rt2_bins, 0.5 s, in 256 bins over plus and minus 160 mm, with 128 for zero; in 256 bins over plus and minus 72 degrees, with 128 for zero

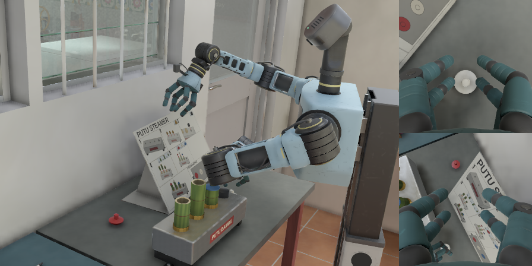R 542 -136 347, 37 45 -82, 77 -64 0, 45, tips 19 -31 131, 19 31 130, -19 31 131, -19 -31 131. L 336 -236 70, 24 -55 -80, -92 -40 0, 30, tips 19 23 131, 19 -23 131, -19 -24 131, -19 24 131. Base. Camera 119 1395 826, 20 -92 -33, -97 -23 7

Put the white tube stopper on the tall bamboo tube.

0 128 128 128 128 128 128 150 128 128 128 128 128 128 128 128 128 128 128 128 128 128 114 128 128 128 227 128 122 128 128 133 128 128 132 128 128 123 128 128 128 128
